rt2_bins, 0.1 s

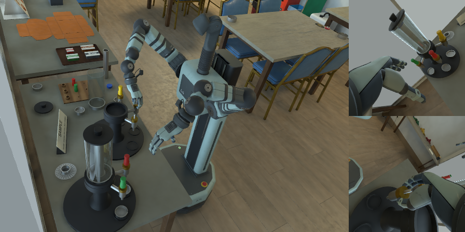R 409 -40 960, -1 0 -100, -10 100 0, 27, tips 11 20 104, 19 61 105, 5 61 105, -8 34 51. L 502 400 1140, 0 -1 -100, -100 -6 0, 81, tips 13 10 103, 18 -89 104, 3 -89 105, -11 -90 102. Base. Camera 918 996 1939, -45 -60 -66, -87 47 16

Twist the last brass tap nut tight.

0 128 128 128 127 127 88 216 128 128 128 128 128 128 128 128 128 128 128 127 128 128 128 128 128 128 0 128 128 128 128 128 128 128 128 128 128 128 128 128 128 128
